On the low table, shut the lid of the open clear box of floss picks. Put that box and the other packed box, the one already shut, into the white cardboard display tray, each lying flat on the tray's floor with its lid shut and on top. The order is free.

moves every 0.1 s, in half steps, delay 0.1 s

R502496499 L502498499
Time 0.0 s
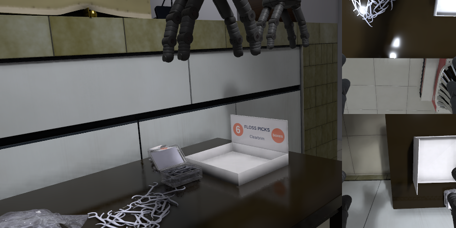C509 R572492447500600500419500441126t518426647i518574647m482574647r482426647e645446481 L518496370500600500581500559126t518574647i518426647m482426647r482574647e540440290

R508496501 L499502506t500496500i500504500m500504500r500496500
R521498507 L492508516t500493500i500508500m500508500r500493500
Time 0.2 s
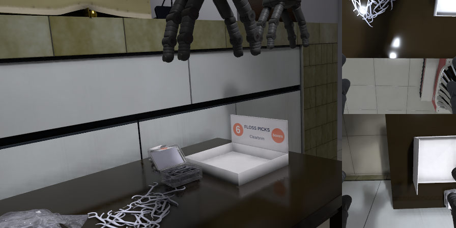C509 R573492447500600500419500441126t518426647i518574647m482574647r482426647e646446481 L518496370500600500581500559126t518573647i518427647m482427647r482573647e539440291

R534498514 L487516528t500490500i500510500m500510500r500490500
R546498517 L484524541t500490500i500510500m500510500r500490500
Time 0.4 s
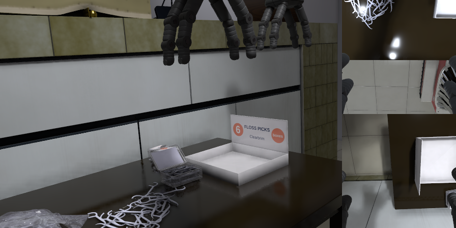C509 R576492448500600500419500441126t518426647i518574647m482574647r482426647e649446483 L516498373500600500581500559117t518567647i518434647m482434647r482567647e536442294

R553496519 L480526546t500491500i500510500m500510500r500489500
R554496521 L478528550t500493500i500511500m500511500r500489500e481466553
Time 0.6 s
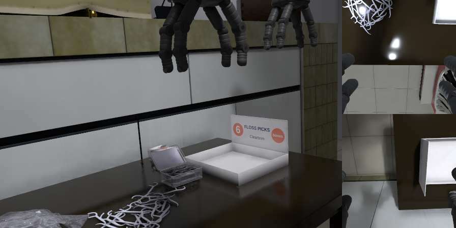C509 R581492450500600500419500441126t518426647i518574647m482574647r482426647e654447487 L514501378500600499581500559105t518560647i518440647m482440647r482560647e533443298

R552496521 L476530554t500495500i500511500m500511500r500489500e491436563
R549496517 L476534560t500495500i500511500m500511500r500489500e488442573
